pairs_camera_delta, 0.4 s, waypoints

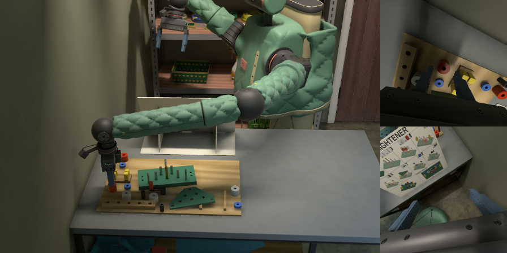R -85 -346 2092, -16 98 14, -91 -20 35, 110. L -285 189 1748, 3 85 53, -13 -52 84, 45. Base. Camera 1140, -2 -85 -53

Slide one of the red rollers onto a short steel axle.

R: position x=+0 y=+0 z=+0 | L: position x=+1 y=+25 z=+15 rotation rx=-0.2 ry=-0.1 rz=+0.2 | base forward=+0 left=+0 turn_left=+0.0
